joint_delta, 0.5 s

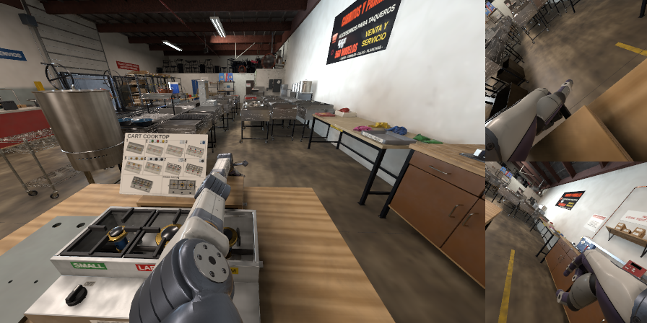R joints 73 79 -87 111 111 -8 -29, 576 -277 937, 46 34 -82, 66 48 57, 17, tips 15 24 124, 15 69 125, 7 43 74, -10 40 66, -21 39 59. L joints 45 66 5 18 42 -59 -5, 389 876 811, -1 -14 -99, -54 -83 13, 0, tips 66 -94 79, 23 -44 57, 5 -44 52, -12 -42 49, -27 -36 54. Torso joints 625. Base. Head 66 25. Camera 88 86 1369, 37 83 -43, 91 -41 0

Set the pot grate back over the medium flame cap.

R492501507499513499486501t500500500i500500500m500500500r500500500l500500500 L469503505536503463523500t498499500i500497499m500497501r500498498l500500498
